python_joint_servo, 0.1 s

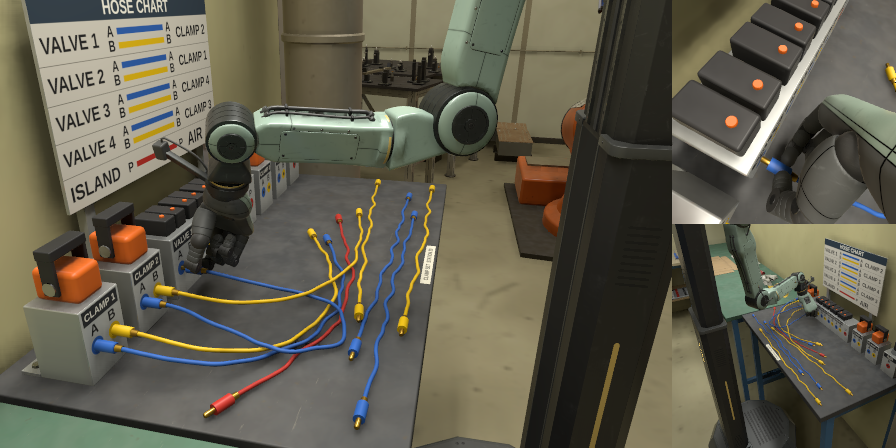R joints -24 4 91 -17 -88 120, 540 150 42, 27 41 -87, 4 -91 -42, 0, tips 23 42 129, 24 68 130, 8 54 75, -14 52 68. Torso joints 830. Base. Camera 154 866 462, 19 -90 -39, -98 -21 0
arm.servo_j([-0.422, 0.074, 1.596, -0.300, -1.536, 2.092])
arm.gripper.move(0.000)
arm.move_thumb(0.023, 0.042, 0.129)
arm.move_index(0.024, 0.068, 0.130)
arm.move_middle(0.008, 0.054, 0.075)
arm.move_ring(-0.014, 0.052, 0.068)
torso.move(0.830)
base.move(0.000, 0.000, 0.000)

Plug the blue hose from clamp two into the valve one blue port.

arm.servo_j([-0.421, 0.077, 1.592, -0.301, -1.535, 2.091])
arm.move_thumb(0.026, 0.058, 0.122)
arm.move_index(0.028, 0.051, 0.118)
arm.move_ring(-0.014, 0.051, 0.068)
